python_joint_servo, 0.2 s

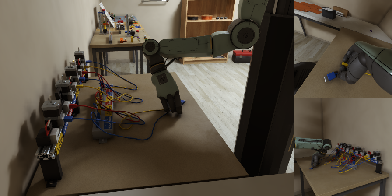R joints 36 1 84 35 -108 -90, 353 -74 -2, -31 15 -94, 43 90 0, 7, tips 23 38 129, 24 75 131, 8 53 89, -14 49 79. Torso joints 767. Base. Camera 834 571 434, -42 -80 -43, -88 47 -1
arm.servo_j([0.635, 0.020, 1.459, 0.602, -1.886, -1.569])
arm.gripper.move(0.007)
arm.move_thumb(0.023, 0.038, 0.129)
arm.move_index(0.024, 0.075, 0.131)
arm.move_middle(0.008, 0.053, 0.089)
arm.move_ring(-0.014, 0.049, 0.079)
torso.move(0.767)
base.move(0.000, 0.000, 0.000)

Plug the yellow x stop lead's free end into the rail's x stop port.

arm.servo_j([0.631, 0.045, 1.429, 0.604, -1.879, -1.569])
arm.gripper.move(0.008)
arm.move_thumb(0.022, 0.037, 0.129)
arm.move_index(0.024, 0.076, 0.131)
arm.move_middle(0.007, 0.053, 0.089)
arm.move_ring(-0.014, 0.048, 0.079)
